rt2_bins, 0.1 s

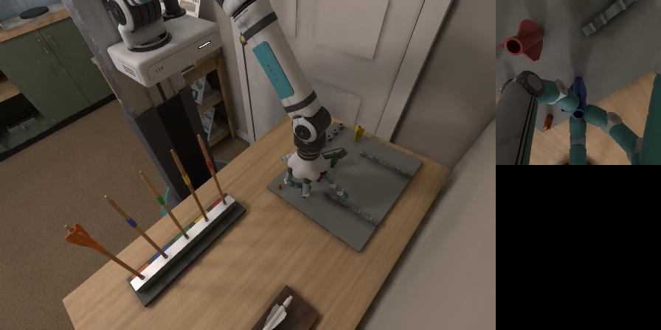R 655 40 68, 0 0 -100, -2 -100 0, 10, tips 0 -13 134, 112 -36 130, 8 10 134, -8 10 134, -112 -36 130. Base. Camera 889 -357 718, -50 41 -76, 72 68 -11

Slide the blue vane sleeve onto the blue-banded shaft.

0 128 128 134 128 128 128 255 128 128 128 126 129 130 128 128 128 128 128 128 129 128 129 128 128 128
